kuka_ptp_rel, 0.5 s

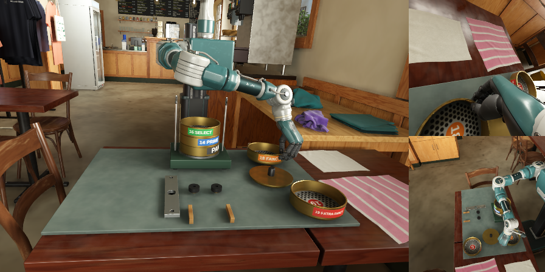R joints 86 -1 -104 86 67 -65 60, 461 210 47, -21 -17 -96, 78 56 -27, 0, tips 16 40 123, 21 52 126, 4 52 125, -12 46 121, -28 49 109. Torso joints 624. Base. Camera 1225 -332 412, -90 27 -33, 27 96 6

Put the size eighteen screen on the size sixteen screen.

PTP_REL {A1 3.67, A2 0.59, A3 3.87, A4 1.71, A5 3.74, A6 -4.14, A7 -1.22}
GRIP(0.4)
SET_index({index_x 0.4, index_y -1.6, index_z -0.7})
